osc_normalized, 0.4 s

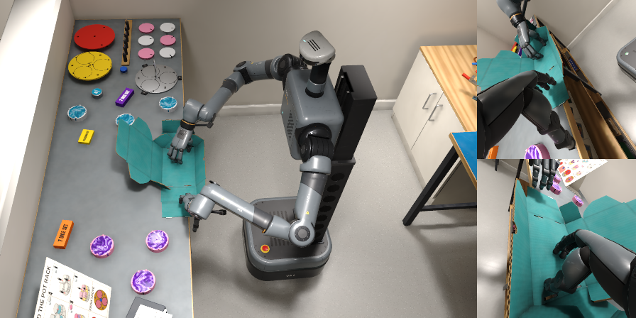R 544 -56 868, 1 0 -100, 61 79 1, 57, tips 16 8 123, 27 81 124, 6 82 124, -16 84 121. L 523 265 896, 19 7 -98, -12 99 5, 96, tips 17 19 119, 30 -112 120, 6 -113 121, -19 -113 118. Base. Camera 523 1169 2408, -11 -61 -79, -99 11 5

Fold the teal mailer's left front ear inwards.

[0.000, 0.000, 0.000, 0.000, 0.000, 0.000, -0.15, 0.000, 0.000, 0.000, 0.000, 0.000, 0.000, 0.000, 0.000, 0.000, 0.000, 0.000, 0.000, -0.506, -0.004, -0.196, -0.019, -0.199, -0.164, -1.00, 0.000, 0.000, 0.000, 0.000, 0.000, 0.000, 0.000, 0.000, 0.000, 0.000, 0.000, 0.000, 0.000, 0.000, 0.000]
